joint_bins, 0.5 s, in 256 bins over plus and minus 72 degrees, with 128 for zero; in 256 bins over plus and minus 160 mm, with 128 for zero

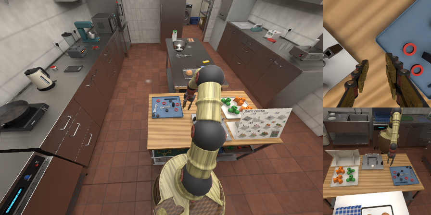R joints 34 31 26 82 0 41 28, 557 -352 954, 0 0 -100, 88 48 0, 35. Torso joints 306. Base. Camera 48 155 1792, 57 -26 -78, -42 -91 0

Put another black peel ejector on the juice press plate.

122 134 125 120 128 132 98 69 128 128 128 128
